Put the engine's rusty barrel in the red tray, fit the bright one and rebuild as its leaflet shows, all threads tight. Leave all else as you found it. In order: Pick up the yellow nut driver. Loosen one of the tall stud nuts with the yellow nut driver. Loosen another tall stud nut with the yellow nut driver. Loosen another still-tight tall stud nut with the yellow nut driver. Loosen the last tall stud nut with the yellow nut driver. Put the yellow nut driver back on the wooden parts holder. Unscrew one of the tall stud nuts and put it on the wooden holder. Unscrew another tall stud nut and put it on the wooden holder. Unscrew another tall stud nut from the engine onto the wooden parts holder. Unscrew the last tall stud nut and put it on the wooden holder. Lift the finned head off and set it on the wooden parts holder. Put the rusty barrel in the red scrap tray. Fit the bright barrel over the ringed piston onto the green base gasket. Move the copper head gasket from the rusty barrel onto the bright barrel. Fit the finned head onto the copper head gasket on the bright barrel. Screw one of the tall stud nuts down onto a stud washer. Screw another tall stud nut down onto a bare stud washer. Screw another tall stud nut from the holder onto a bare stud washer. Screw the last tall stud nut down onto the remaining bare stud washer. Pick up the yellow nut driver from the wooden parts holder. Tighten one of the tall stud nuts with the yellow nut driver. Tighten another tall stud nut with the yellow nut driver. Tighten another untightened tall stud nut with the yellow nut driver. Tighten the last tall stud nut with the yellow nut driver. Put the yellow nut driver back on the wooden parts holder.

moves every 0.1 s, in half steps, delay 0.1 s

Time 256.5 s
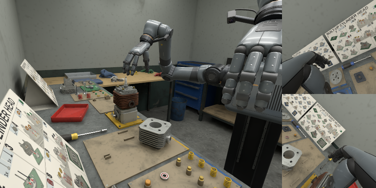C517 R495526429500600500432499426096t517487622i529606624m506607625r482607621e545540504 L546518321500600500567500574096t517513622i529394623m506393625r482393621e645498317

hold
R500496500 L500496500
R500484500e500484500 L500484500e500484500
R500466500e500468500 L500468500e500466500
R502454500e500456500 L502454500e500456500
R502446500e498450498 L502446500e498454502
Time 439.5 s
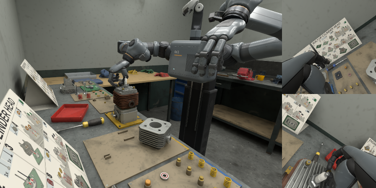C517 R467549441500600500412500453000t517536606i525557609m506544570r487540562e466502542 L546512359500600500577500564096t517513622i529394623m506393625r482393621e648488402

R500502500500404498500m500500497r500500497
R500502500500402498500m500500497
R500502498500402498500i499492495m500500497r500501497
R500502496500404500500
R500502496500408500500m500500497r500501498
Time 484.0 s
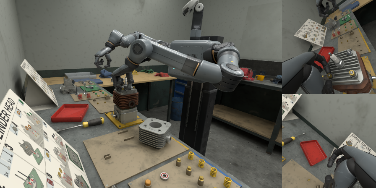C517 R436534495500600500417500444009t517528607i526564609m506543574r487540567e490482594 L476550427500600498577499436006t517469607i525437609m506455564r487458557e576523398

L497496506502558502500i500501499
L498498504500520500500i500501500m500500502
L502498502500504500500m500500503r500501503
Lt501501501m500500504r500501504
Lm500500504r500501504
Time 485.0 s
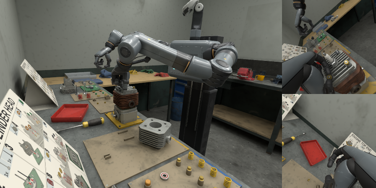C517 R436534496500600500417500444009t517528607i526564609m506543574r487540567e490482594 L475550428500600500550500413000t517466608i525441610m506457575r487460566e571522401

Lt500497500
Lt500501499i500503499
L500500500500498500500t500499498i499506498m500500498r500500498
Lm500500497r500500497
L502500498500498500500t501497499m500500497
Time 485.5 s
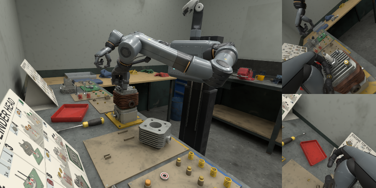C517 R436534496500600500417500444009t517528607i526564609m506543574r487540567e490482594 L475550428500600500551500414000t517465607i525441609m506456575r487460566e571522401

L502500496500490500500t501496498i500505497m500500497r500500497
L502500496500456500500i500506497m500500497r500500497
L503500494500420500500t501495498i500507497m500500497
L505500494500404500500t501494497i499508496m500500497r500500497
L506500496500402500500t501494497i499509495m500500497
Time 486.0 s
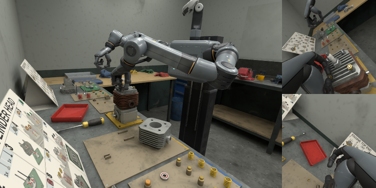C517 R436534496500600500417500444009t517528607i526564609m506543574r487540567e490482595 L475550428500600499575499434000t518464606i525442609m506456570r487460561e577524398

L506502496500402500500m500500497r500499497
L506502498500402502500m500500497
L506500498500400500500m500500497
L506500500500400500500m500499498r500499499
L504500500498402500500
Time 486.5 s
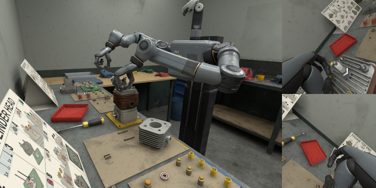C517 R436534496500600500417500444009t517528607i526564609m506543574r487540567e490482594 L477550427501600500595499530000t517463606i525442609m506456564r487459558e579527398

L504500500498408500500
L504500500498442500500
L502500500500480500500
L502500498500498500500t501495498i499506496r500499499
Lt501497500i500504498m500500499
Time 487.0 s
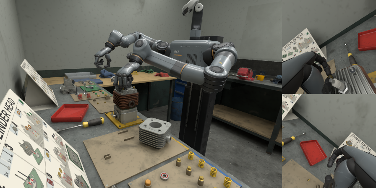C517 R436534496500600500417500444009t517528607i526564609m506543574r487540567e490482594 L477550428500600500567500574000t517464606i525443609m506455564r487458557e571528403

Lt501498499i500503498
L500500500500504500500t500499500i500501500m500499500r500501500
L500502500500514500500t500500499i500499500m500500501r500501501
L500502498502548500500t500501499i500498500
L498500498502580500500t500502500i500498500
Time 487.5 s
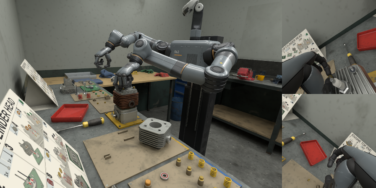C517 R436534496500600500417500444009t517528607i526564609m506543574r487540567e490482594 L477550428501600499573500568000t517465606i525442609m506455564r487458557e574528401

L498500498500596500500t500503500i500497500e553486467
L496500498500600500500t500503500i500497500
L496498500502600502500t500502500
L496498502502598502500
L496498502502598502500
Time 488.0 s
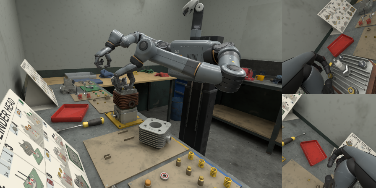C517 R436534495500600500417500444009t517528607i526564609m506543574r487540567e490482594 L477550427501600499599499486005t517468606i525438609m506455564r487458557e583524396

L496496502502600502500
L496496504502600500500
L497498506502592500500
L498498504502558502500
hold
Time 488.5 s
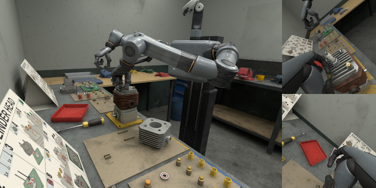C517 R436534496500600500417500444009t517528607i526564609m506543574r487540567e490482595 L475550428500600499553500415005t517468606i525438609m506455564r487458557e572521400

L502498500t500501501m500501504r500501504
Li500499500m500501507r500502506
Lt500497501i500502500m500500510r500501509
L498502500500500498500t500495500i499505500m500500507
Lt500496500
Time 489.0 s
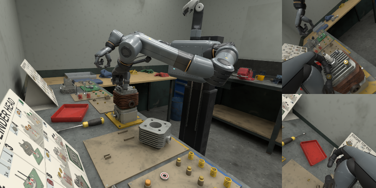C517 R436534496500600500417500444009t517528607i526564609m506543574r487540567e490482594 L476550428499600500550500413003t517467607i525439609m506456573r487460565e571520400

Lt500497500i500499500r500500501
hold
L502500498t501501500i500503499
Lt501498498i499507497m500500498r500500497
L500500500500498500500m500500497
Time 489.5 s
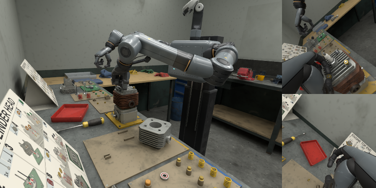C517 R436534495500600500417500444009t517528607i526564609m506543574r487540567e490482594 L476550428500600500550500413000t517465607i525440609m506456575r487460567e571520400

Lt500498499m500500497r500500497
L502498498500496500500m500500497r500500497
L502498496500488500500t501496498i500506497m500500497r500500497
L502500496500456500500i499507497m500500497r500500497
L503500494500422500500t501495497i499508496m500500497r500500497
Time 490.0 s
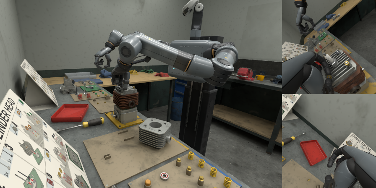C517 R436534496500600500417500444009t517528607i526564609m506543574r487540567e490482595 L475550428500600499557499418000t517464606i525442609m506456570r487459561e574521398

L505500494500404502500t501494498m500500497
L505502494500400502500m500500497r500499497
L506502496500402500500m500500497
L506502496500402500500i499509495
L506502498500400500500m500499498r500499499
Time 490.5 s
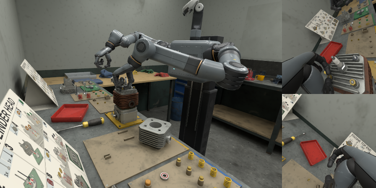C517 R436534496500600500417500444009t517528607i526564609m506543574r487540567e490482595 L476549428501600499599499483000t517463606i525442609m506456565r487459558e583523395

L506502500500400500500
L506502500500402500500r500499499
L504502500498408500500
L504502500498442500500
hold
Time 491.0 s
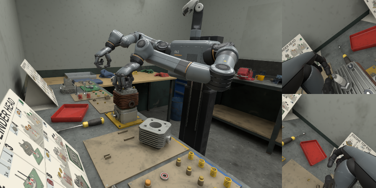C517 R436534496500600500417500444009t517528607i526564609m506543574r487540567e490482594 L477550428500600500570500572000t517464607i525443608m506455563r486457556e572526402

L502500498
hold
L502500500500500500500
hold
hold
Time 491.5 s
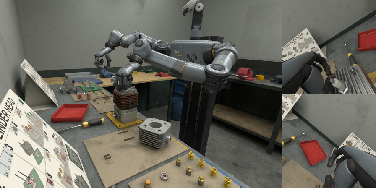C517 R436534496500600500417500444009t517528607i526564609m506543574r487540567e490482594 L477549428500600500567500575000t517464607i525443608m506455563r486457556e571526402

hold
L502500500500500500500
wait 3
Li499507496
L502500498500506500500t501497498i500503498
L502502498500516500500t500501500i500500501
L500502496500546500500i500499500
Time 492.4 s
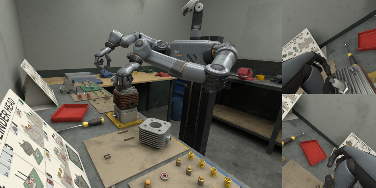C517 R436534496500600500417500444009t517528607i526564609m506543574r487540567e490482594 L477550428500600500569500572000t517464606i525443608m506455563r486457556e572526402

L498502496500580500500t500502501i500498500
L498500498502596500500t500502500i500497499
L498498498502600500500t500503500i500497500
L496500500502600502500i500497500
L494500502502600502500
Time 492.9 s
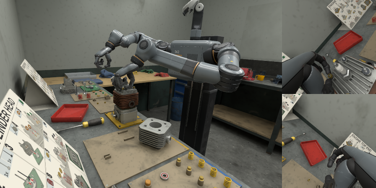C517 R436534495500600500417500444009t517528607i526564609m506543574r487540567e490482594 L477550427501600499599499514003t517467607i525439608m506455563r486457556e582525396

L494498504500600502500
L496496504502600502500
L496496504502598502500m500500501r500500501
L496498504502592502500t500501500m500501503r500501503
L496498504502558500500i500501500
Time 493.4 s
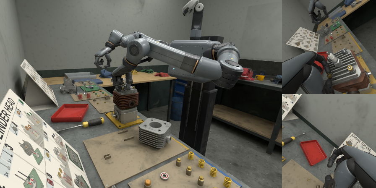C517 R436534495500600500417500444009t517528607i526564609m506543574r487540567e490482594 L476550428500600499564499423006t517468607i525437609m506455564r486457557e574520399

L498498504502522500500
Lm500500504r500501504
Lt500501501m500500506r500501505
L502498498m500500506r500501505
Li500499500m500500505r500501504
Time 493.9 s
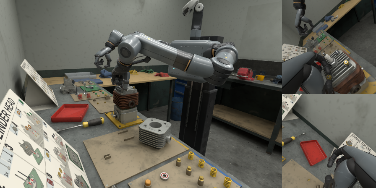C517 R436534496500600500417500444009t517528607i526564609m506543574r487540567e490482594 L476550428500600500549500413006t517469607i525438609m506456571r487459563e571520400

L500500498
Lr500500502
hold
hold
Lt500495500i499505500
hold
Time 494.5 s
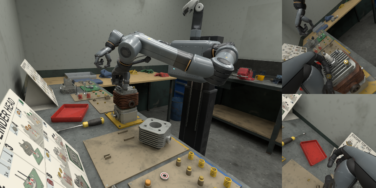C517 R436534496500600500417500444009t517528607i526564609m506543574r487540567e490482594 L476550428500600500550500413005t517469608i525438609m506456575r487460567e572520400

Li500502500
Lt500497500i500498500
L500500498498498500500i500498500
Lt500497500
L500500500500498500500t500497500
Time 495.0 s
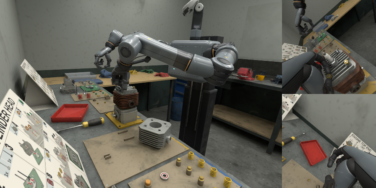C517 R436534495500600500417500444009t517528607i526564609m506543574r487540567e490482594 L475550428500600499550500414000t517464608i525438609m506456575r487460567e572520400

Lt500496500
L502500500500498500500t500501500i500501500
L502500500500490500500t501499498i500504498m500500499r500500499
L502500498500456500500t501498498i500505498m500500497r500500497
L502500496500420500500
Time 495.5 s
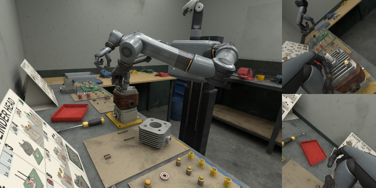C517 R436534496500600500417500444009t517528607i526564609m506543574r487540567e490482594 L475550428500600499563499422000t517462607i525440609m506456573r487460565e575521398

L506500496500404500500t501497498m500500497r500500497
L506500498500402500500t501496498i500504498m500500497r500500497
L506500498500402502500t501496498i500505498m500500497r500500497
L504500500500402502500t501495498i500506497m500500497r500500497
L504500500500402500500m500500497r500500497
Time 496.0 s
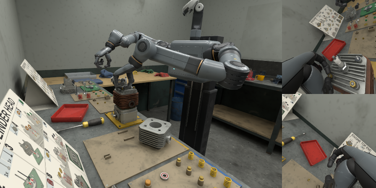C517 R436534496500600500417500444009t517528607i526564609m506543574r487540567e490482594 L477550427501600500600499502000t517461606i525441608m506456568r487460561e583523395

L504500500500402500500t501493497i499507496m500500497
L502502500498402500500m500500497r500499498
L502502502498408500500
L502500502500442500500t502492497m500499498r500499499e460498521
Li499505498r500499499
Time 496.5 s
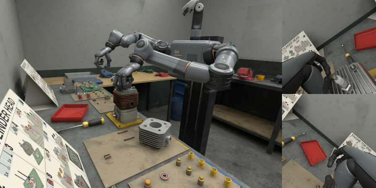C517 R436534495500600500417500444009t517528607i526564609m506543574r487540567e490482594 L478550427500600500568500573000t516457605i525444606m506456564r487459558e572525401

L500500504500498498500r500499499
Lt502496498i499505498r500499499
Lt502496498
L498504504500506498500t502501500i500503500m500500502r500500502
L498502504500516498500t501508502i500497501m500501507r500502506
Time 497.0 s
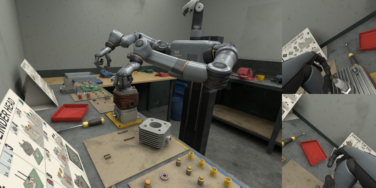C517 R436534495500600500417500444009t517528607i526564609m506543574r487540567e490482594 L478549426500600500567500574000t516456605i525445607m506455564r486457557e572524401

L498504504500548498500t501514503i501493502m500500508r500501506
L496504504500582498500t501514503i501492502m500500506r500501506
L496502502502596500500t501511502m500500505r500501505
L496498498502600500500t500504500
L498500498502600500500t500501500
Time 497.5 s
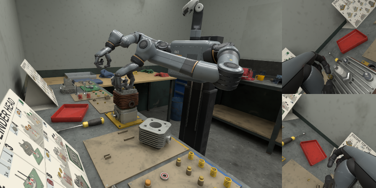C517 R436534496500600500417500444009t517528607i526564609m506543574r487540567e491482595 L477550427501600499599499513008t517471608i525437609m506456574r487460566e582523395

L496500500502600502500t500499500
L494498502502600502500t500499500
L494496502502600502500t500499500
L496498504502598500500
L497498506502592500500
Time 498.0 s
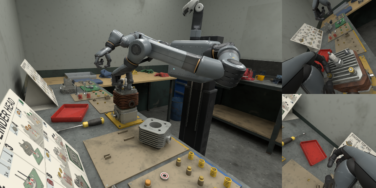C517 R436534496500600500417500444009t517528607i526564609m506543574r487540567e490482594 L476550427500600499570499429007t517470608i525437609m506456575r487460567e577520397

L498496504502558502500i500501500
L500496502502522500500
hold
hold
hold
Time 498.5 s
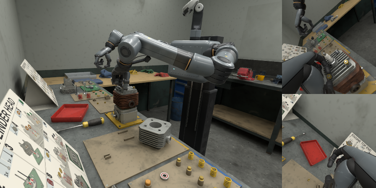C517 R436534496500600500417500444009t517528607i526564609m506543574r487540567e490482594 L476549428500600500549500413007t517470608i525438609m506456575r487460567e572519399

hold
L498502502
hold
hold
hold
Lt500496500i500505500
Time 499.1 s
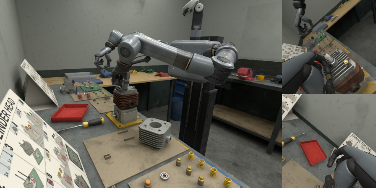C517 R436534496500600500417500444009t517528607i526564609m506543574r487540567e490482594 L475550428500600500550500413007t517470608i525438609m506456575r487460567e571519400

hold
Lt500496500i500505500
L500502500500498500500t500497500i500499500
L502502498t500497500
Lt500497500
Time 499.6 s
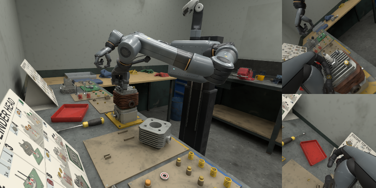C517 R436534496500600500417500444009t517528607i526564609m506543574r487540567e490482594 L475550428500600500550500414000t517465608i525440609m506456575r487460567e572519399

Lt500496500
L500500500500498500500t500496500
L500500500500496500500t500501499i500501499
L500500500500490500500t501498498i500504498m500500499r500500499
L500500498500456500500t501494496i499507496m500500497r500500497
